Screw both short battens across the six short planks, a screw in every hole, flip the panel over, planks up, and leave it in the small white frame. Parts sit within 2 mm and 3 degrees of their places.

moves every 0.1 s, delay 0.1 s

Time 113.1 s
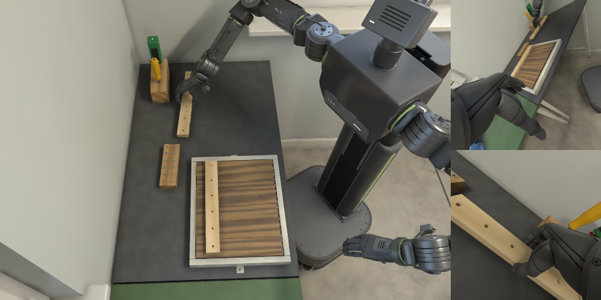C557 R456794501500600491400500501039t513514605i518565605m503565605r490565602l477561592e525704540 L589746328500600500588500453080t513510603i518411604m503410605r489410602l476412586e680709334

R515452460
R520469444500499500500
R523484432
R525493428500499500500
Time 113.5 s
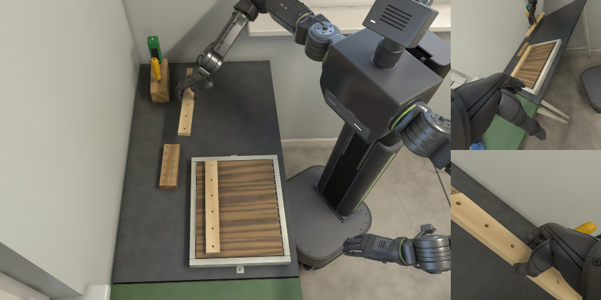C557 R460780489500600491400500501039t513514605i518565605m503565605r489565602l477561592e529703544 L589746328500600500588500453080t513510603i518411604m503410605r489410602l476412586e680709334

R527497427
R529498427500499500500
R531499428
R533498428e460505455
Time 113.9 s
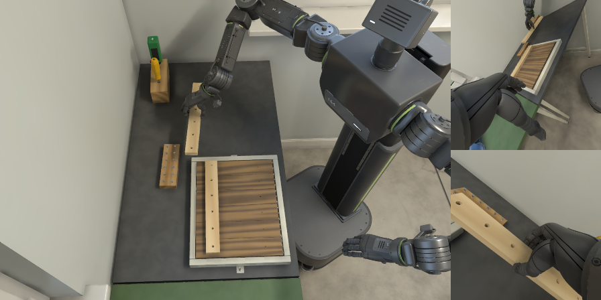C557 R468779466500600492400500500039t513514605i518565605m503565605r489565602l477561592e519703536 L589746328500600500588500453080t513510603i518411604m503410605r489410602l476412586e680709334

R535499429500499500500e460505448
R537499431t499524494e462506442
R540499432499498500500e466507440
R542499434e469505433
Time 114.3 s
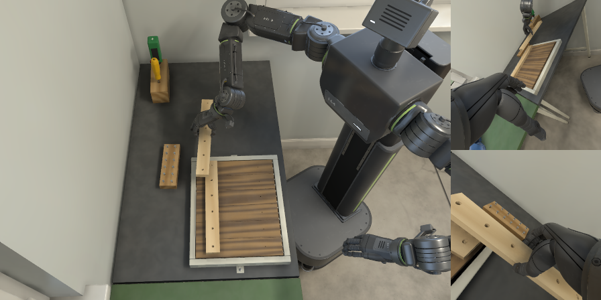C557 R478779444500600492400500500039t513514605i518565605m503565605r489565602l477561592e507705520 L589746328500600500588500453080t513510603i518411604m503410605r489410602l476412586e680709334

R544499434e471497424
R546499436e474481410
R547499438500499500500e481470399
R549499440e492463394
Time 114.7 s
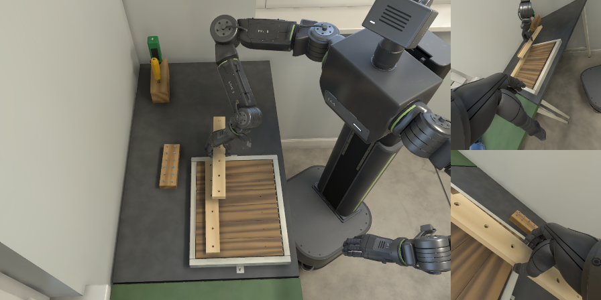C557 R492780423500600491400500499039t512514605i518565605m503565605r489565602l477561592e497705498 L589746328500600500588500453080t513510603i518411604m503410605r489410602l476412586e680709334

R550499442e504467395
R552499444500499500500e516472398
R554501445e524480406
R553506446e531490413
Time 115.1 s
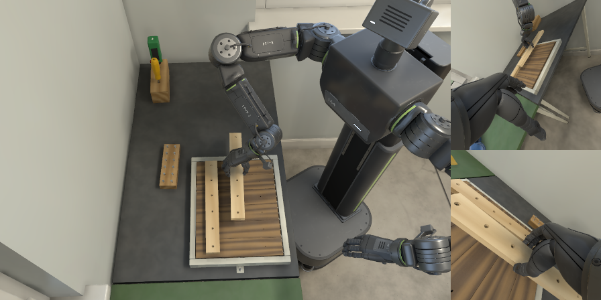C557 R508780405500600491400500498039t512514605i518565605m503565605r489565602l477561592e496695465 L589746327500600500588500453080t513510603i518411604m503410605r489410602l476412586e680709334

R552514448e534504423
R544520454e532514438
R534523464e528520453
R521520477
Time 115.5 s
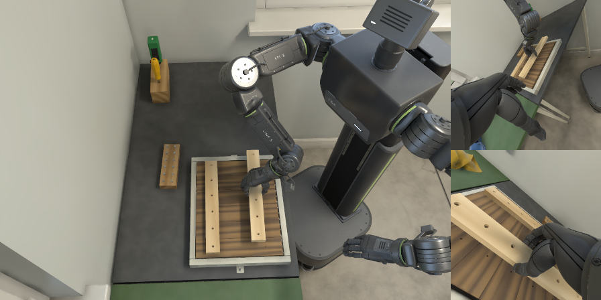C557 R524785387500600492400500498039t512514605i518565605m503565605r489565602l477561592e508696436 L590746327500600500588500453080t513510603i518411604m503410605r489410602l476412586e680709334

R511513488
R504506496499499500500
hold
hold
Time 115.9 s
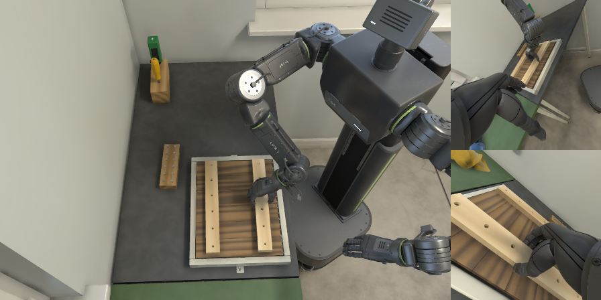C557 R527789384500600491400500497039t512514605i518565605m503565605r489565602l477561592e511699432 L589746327500600500588500453080t513510603i518411604m503410605r489410602l476412586e680709334

hold
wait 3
Rt501524494i500486498m501491498r500496499
hold
R500498502
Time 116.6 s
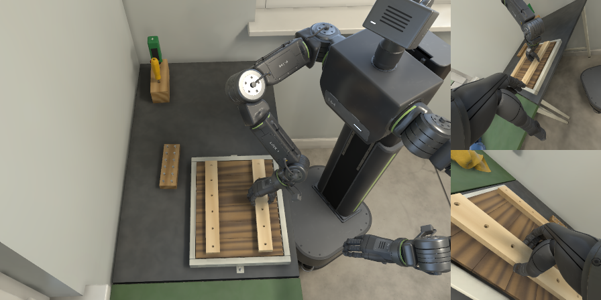C557 R527789384500600491400500497039t512514605i518565605m504565605r489565602l477561592e511699432 L590746327500600500588500453080t513510603i518411604m503410605r489410602l476412586e680709334

hold
hold
hold
hold
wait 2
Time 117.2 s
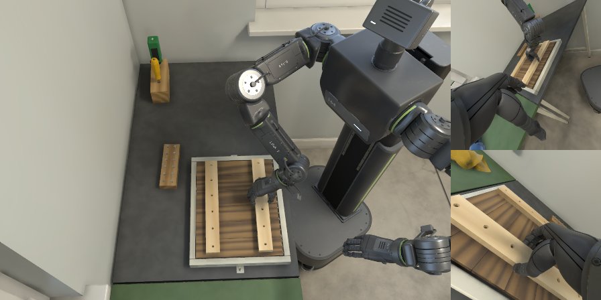C557 R526789384500600491400500497039t512514605i518565606m504565605r489565602l477561592e511699433 L589746327500600500588500453080t513510603i518411604m503410605r489410602l476412586e680709334

R501502501501500500500
R501504501
R501506501
R501505502
R501503502t502524494m500491497r500497500
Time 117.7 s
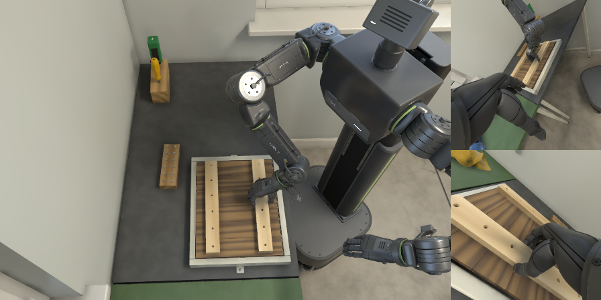C557 R527790384500600492400500497039t512514605i518565606m504565605r489565602l477561592e511700432 L590746327500600500588500453080t513510603i518411604m503410605r489410602l476412586e680709334

hold
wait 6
R500498501
R501496501
hold
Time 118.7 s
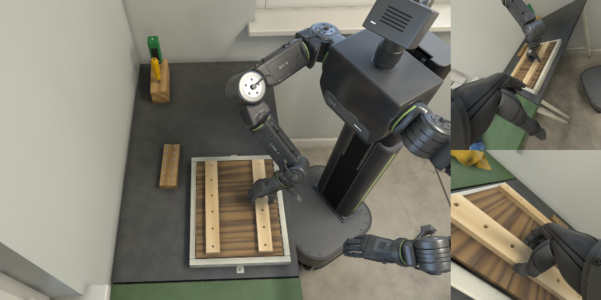C557 R527791384500600492400500497039t513514605i518565606m504565605r489565602l477561592e511700432 L590746327500600500588500453080t513510603i518411604m503410605r489410602l476412586e680709334

R501497501500499500500
R500500501
R500502501
hold
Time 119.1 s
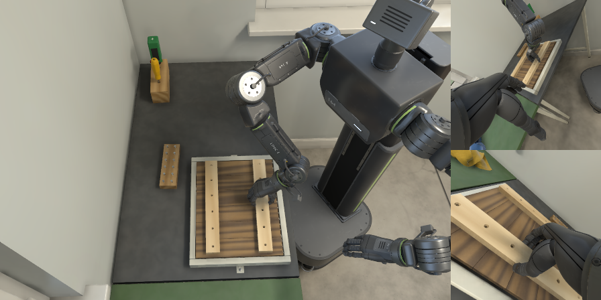C557 R527790384500600492400500496039t513514605i518565606m504565605r489565602l477561592e511700432 L590746327500600500588500453080t513510603i518411604m503410605r489410602l476412586e680709334

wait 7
R500498501
R500496501
R500496502
R500497502500499500500
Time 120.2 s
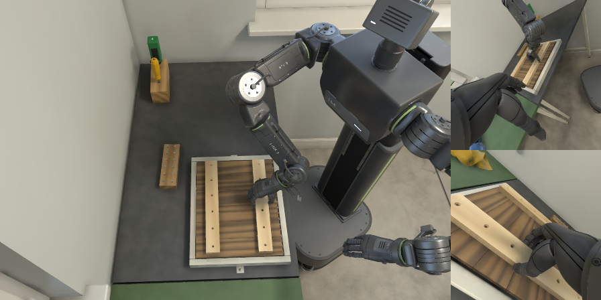C557 R527791384500600492400500496039t513514605i518565606m504565605r489565602l477561592e511700432 L589746327500600500588500453080t513510603i518411604m503410605r489410602l476412586e680709334

R501500502
R501502501
hold
R500501501
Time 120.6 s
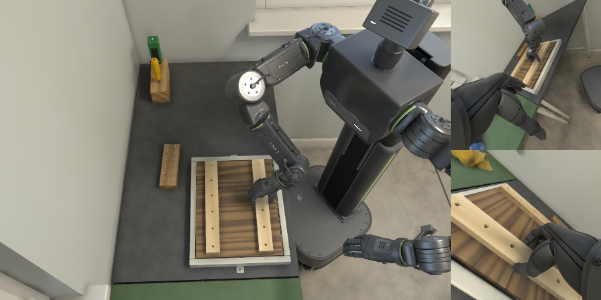C557 R527790384500600492400500495039t513514605i518565606m504565605r489565602l477561592e511700432 L590746327500600500588500453080t513510603i518411604m503410605r489410602l476412586e680709334

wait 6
Rt500513498i500493499m500496499r500498500
Rt500501500i500500501m500499500r500500501
Rt500499500i500501500m500501500r500501500l500501500
Rt500499500i500502500m500502500r500502500l500502500
Rt500499500m500502500r500503499l500503500
Rt500498500i500503500m500503500r500503500l500504500
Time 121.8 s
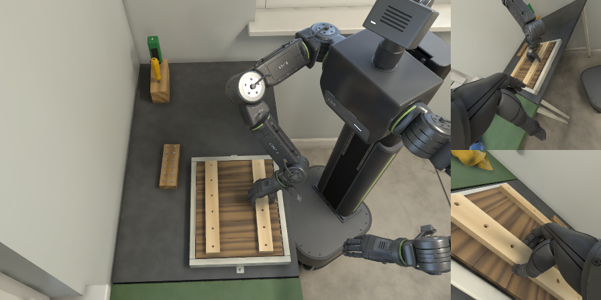C557 R527791384500600492400500495043t513511605i518567606m504567605r489567603l477562592e511701432 L590746327500600500588500453080t513510603i518411604m503410605r489410602l476412586e680709334

Rt500491499i500508499m500508500r500508500l500512500
Rt500488499i500512499m500513500r500512500l500516497
Rt500490500m500510500l500512497
Rt500495500m500505500
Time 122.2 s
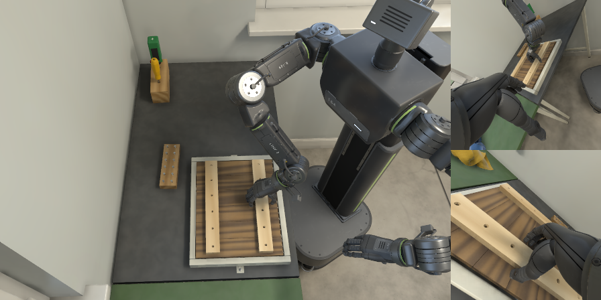C557 R527791384500600492400500495063t513501604i518577605m504577605r489577603l477577591e511701432 L589746327500600500588500453080t513510603i518411604m503410605r489410602l476412586e680709334

hold
hold
R500493501l500502499
R500481501
R500465501e499470503
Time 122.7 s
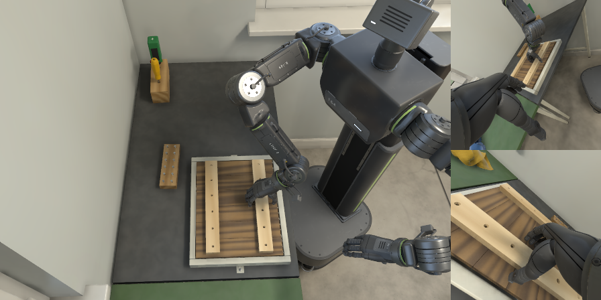C557 R527791384500600492400500495069t513499604i518579605m504580605r489580602l477579590e511700432 L590746327500600500588500453080t513510603i518411604m503410605r489410602l476412586e680709334

R500448501e503450502
R501436501e510431502
R501428501e517422505
R501426502e523418510
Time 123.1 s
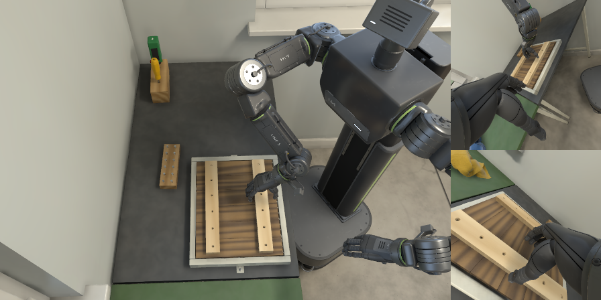C557 R527777384500600492400500495069t513499604i518579605m504580605r489580602l477578590e511688433 L589746327500600500588500453080t513510603i518411604m503410605r489410602l476412586e680709334

R500424503e521426518
R494427509e515436530
R485433518e512441541
R473446530e504452550
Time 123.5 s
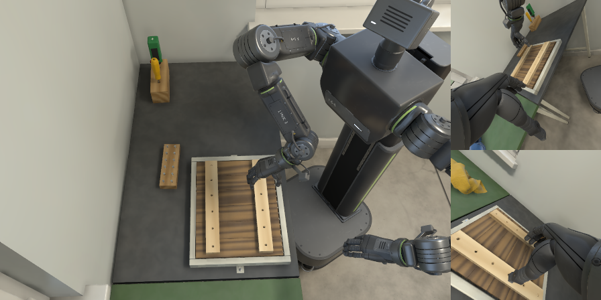C557 R526754385500600492400500495069t513499604i518579605m504580605r489580602l477578590e517664438 L590746327500600500588500453080t513510603i518411604m503410605r489410602l476412586e680709334

R463463541501499500500e495466558
R456479549e486482562
R452491554e480495566
R450497556e478505570
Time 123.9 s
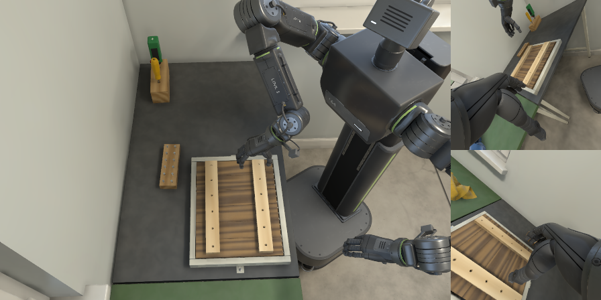C557 R516740395500600492400500494069t513499604i518579605m504580605r489580602l477578590e516651456 L590746328500600500588500453080t513510603i518411604m503410605r489410602l476412586e680709334

R450499557501499500500
R451500558
R452500559502499501500e488523578
R453500559e490533581
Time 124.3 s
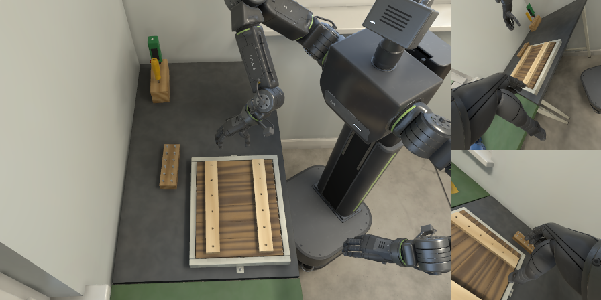C557 R500740412501600493400500493069t513499604i518579605m504580605r489580602l477578590e510653478 L589746327500600500588500453080t513510603i518411604m503410605r489410602l476412586e680709334

R454500560e493546585
R454500561e501552584
R455500562501500500500e509557580
R456500562e516561574
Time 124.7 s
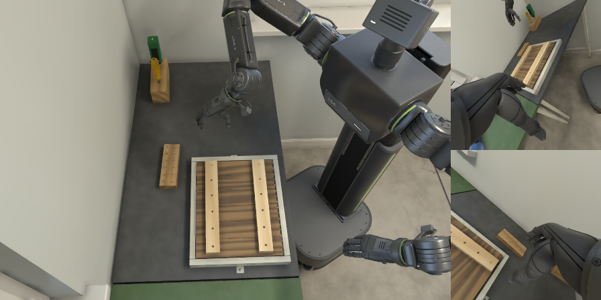C557 R486739430500600494400500492069t513499604i518579605m504580605r489580602l477578590e507665505 L589746327500600500588500453080t513510603i518411604m503410605r489410602l476412586e680709334

R457500563502500501500e521564566
R458500564502500501500e526558557
R459500565502500501500e529551548
R460500566
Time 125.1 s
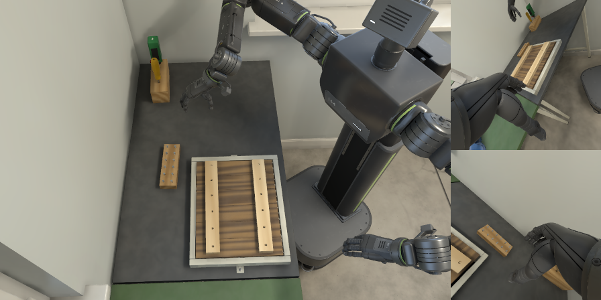C557 R470739451500600495400500492069t513499604i518579605m504580605r489580602l477578590e515688530 L589746328500600500588500453080t513510603i518411604m503410605r489410602l476412586e680709334

R461500566502499501500
R462500566
R463500566
R464499566
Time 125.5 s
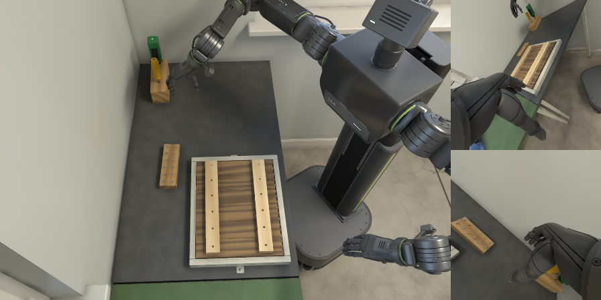C557 R458740472500600496400500491069t513499604i518579605m504580605r489580602l477578590e524698540 L589746328500600500588500453080t513510603i518411604m503410605r489410602l476412586e680709334

R465499567502500500500
R467499567502499500500
R468499568
R469499568
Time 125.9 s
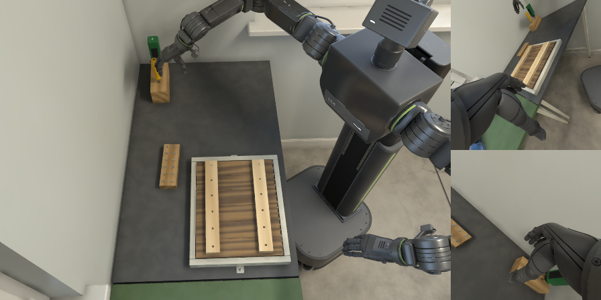C557 R446740492501600498400501490069t513499604i518579605m504580605r489580602l477578590e529702543 L589746328500600500588500453080t513510603i518411604m503410605r489410602l476412586e680709334

R470499569502499501500
R471498569
R472499569
R473499568
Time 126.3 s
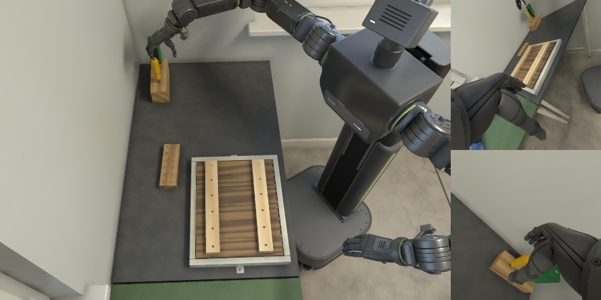C557 R438740511501600498401501489069t513499604i518579605m504580605r489580602l477578590e529702544 L589746328500600500588500453080t513510603i518411604m503410605r489410602l476412586e680709334

R473501567502500501500
R476505559
R479509547
R485509531
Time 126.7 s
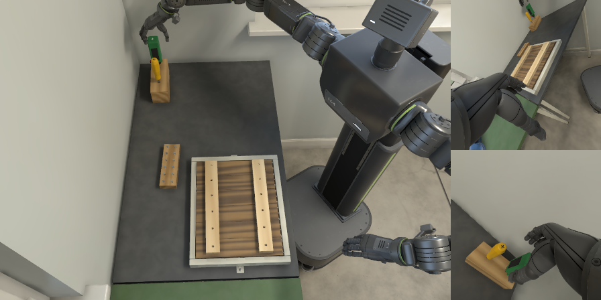C557 R429740532501600499401501489069t513499604i518579605m504580605r489580602l477578590e526699541 L589746328500600500588500453080t513510603i518411604m503410605r489410602l476412586e680709334

R491505516
hold
R499500502
hold
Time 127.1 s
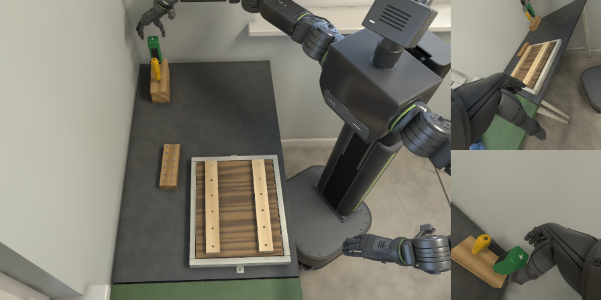C557 R425743540501600500401501489069t513499604i518579605m504580605r489580602l477578590e522698538 L589746328500600500588500453080t513510603i518411604m503410605r489410602l476412586e680709334

hold
hold
R501509498
R500520497500501501500
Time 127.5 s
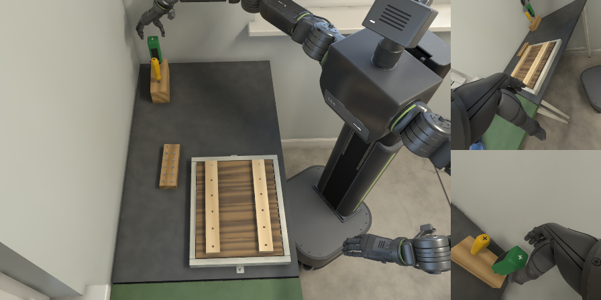C557 R425743540500600500401500489069t513499604i518579605m504580605r489580602l477578590e522697538 L589746328500600500588500453080t513510603i518411604m503410605r489410602l476412586e680709334

R501530497
R501535498
R501536499
R501534500
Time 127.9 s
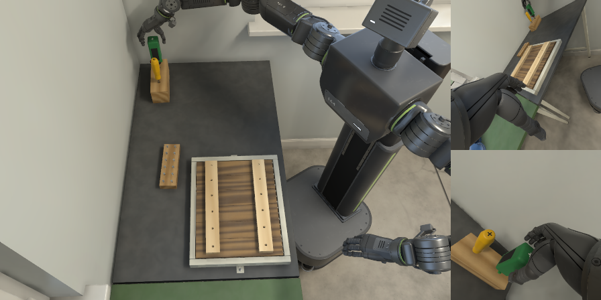C557 R425754539500600500401500490069t513499604i518579605m504580605r489580602l477578590e521699537 L589746328500600500588500453080t513510603i518411604m503410605r489410602l476412586e680709334

R501527501
R501520501
hold
R502505500
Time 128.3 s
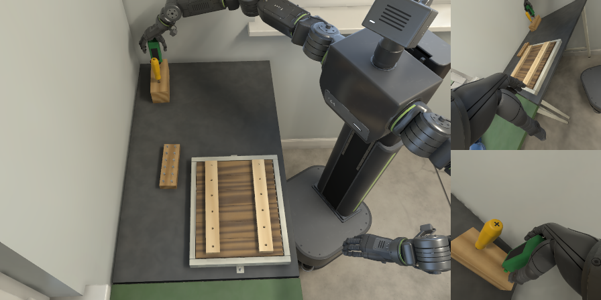C557 R425761540500600500401500490069t513499604i518579605m504580605r489580602l477578590e520700536 L589746328500600500588500453080t513510603i518411604m503410605r489410602l476412586e680709334

hold
hold
R501499500
hold
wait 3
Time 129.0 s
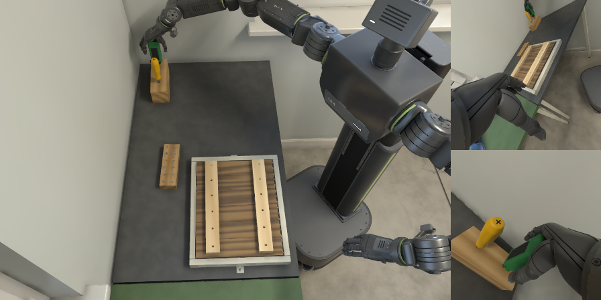C557 R425762539500600500400500490069t513499604i518579605m504580605r489580602l477578590e519700536 L589746328500600500588500453080t513510603i518411604m503410605r489410602l476412586e680709334

Rt500509500i499493500m500492500r500492500l498499500
Rt500522501i500484501m500486501r500483500l495494502
Rt499527501i502492502m498491503r498487502l498484504
Rt499524500i501492502m499492503r498489502l499484503
Rt500526497i501492501m500490501r499490501l499487501
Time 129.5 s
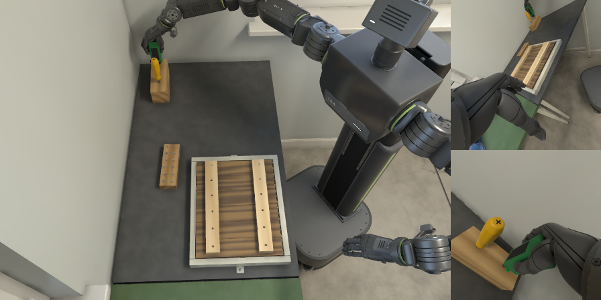C557 R425762539500600500400500490040t512516606i519569606m503569607r488567604l475566594e519700536 L589746328500600500588500453080t513510603i518411604m503410605r489410602l476412586e680709334

Rt500533492i500492501m500488499r500488500l499491500
Rt498534491i500492501m500486498r501486498l499491499
Rt496535490r502484497l502489498
Rt494535489i499489500l504490498
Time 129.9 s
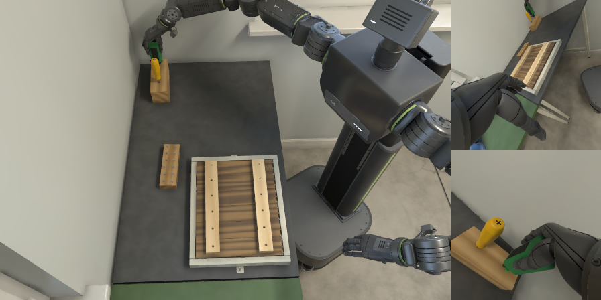C557 R425761539500600500401500490036t513518607i520567608m501566609r486564605l473552594e519700536 L589746328500600500588500453080t513510603i518411604m503410605r489410602l476412586e680709334

Rt492536489m502487498l503495499
R501501501
hold
hold
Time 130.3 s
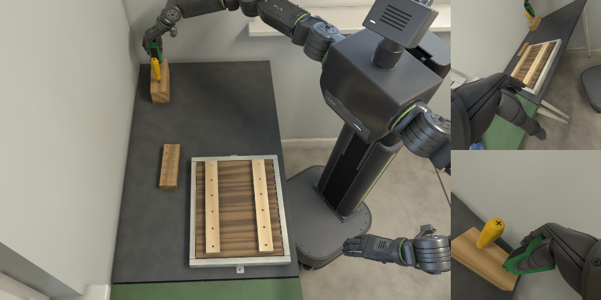C557 R425761539500600500401500490036t511517607i520565609m501566610r485564605l474546593e519700536 L589746328500600500588500453080t513510603i518411604m503410605r489410602l476412586e680709334

hold
hold
hold
hold
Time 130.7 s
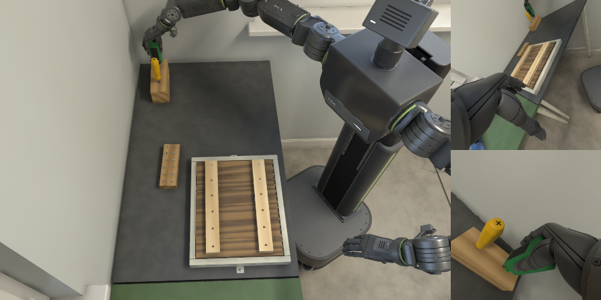C557 R425761539499600500401499490036t510517607i520565609m501566610r485564605l474546593e519700536 L589746328500600500588500453080t513510603i518411604m503410605r489410602l476412586e680709334

hold
hold
hold
hold
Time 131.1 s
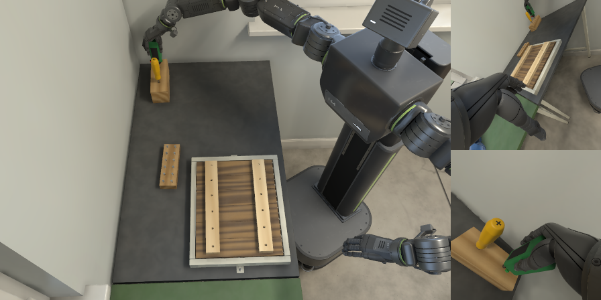C557 R425761539499600500401499490036t510517607i520565609m501566610r485564605l474546593e519700536 L589746328500600500588500453080t513510603i518411604m503410605r489410602l476412586e680709334

hold
hold
hold
hold
